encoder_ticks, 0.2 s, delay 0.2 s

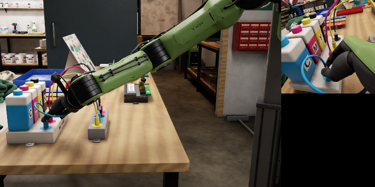R joints -1 55 72 -91 163, 315 -722 72, 27 -67 -69, -92 -39 2, 0, tips 19 39 123, 17 57 125, 6 45 63, -10 43 56. Torso joints 774. Base. Camera 1032 -62 388, -88 -41 -24, -42 91 1
2041,2672,2863,1011,3899,0,19,39,123,17,57,125,6,45,63,-10,43,56,774,0,0,2048

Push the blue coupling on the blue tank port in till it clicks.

2028,2686,2935,911,3900,25,15,16,124,15,78,126,7,43,70,-10,42,64,774,0,0,2048
